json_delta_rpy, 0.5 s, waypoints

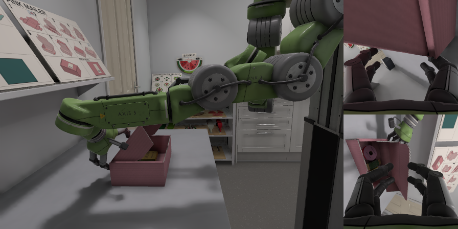R 428 57 1111, 90 1 -44, 44 1 90, 30, tips 18 -23 146, 18 23 147, -18 23 147, -18 -23 147. L 632 68 959, 1 -79 -62, 41 57 -72, 101, tips 19 58 146, 18 -58 147, -18 -58 147, -18 57 147. Base. Camera 376 718 1215, 9 -97 -22, -100 -8 -4

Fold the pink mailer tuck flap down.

{"right": {"position": {"x": 34.8, "y": 2.2, "z": 8.7}, "rotation": {"roll": 0.1, "pitch": 10.3, "yaw": 0.0}, "grip": 0.15, "thumb": {"thumb_x": 0.0, "thumb_y": 5.0, "thumb_z": 0.0}, "index": {"index_x": 0.0, "index_y": -5.0, "index_z": 0.0}, "middle": {"middle_x": 0.0, "middle_y": -5.0, "middle_z": 0.0}, "ring": {"ring_x": 0.0, "ring_y": 5.0, "ring_z": 0.0}}, "left": {"position": {"x": -0.5, "y": -0.6, "z": 0.3}, "rotation": {"roll": -0.1, "pitch": 0.3, "yaw": 0.2}, "thumb": {"thumb_x": 0.0, "thumb_y": 0.1, "thumb_z": 0.0}, "index": {"index_x": 0.0, "index_y": -0.1, "index_z": 0.0}, "middle": {"middle_x": 0.0, "middle_y": -0.6, "middle_z": -0.1}, "ring": {"ring_x": 0.0, "ring_y": 0.3, "ring_z": 0.0}}, "base": {"forward": 0.1, "left": 0.0, "turn_left": 0.0}}
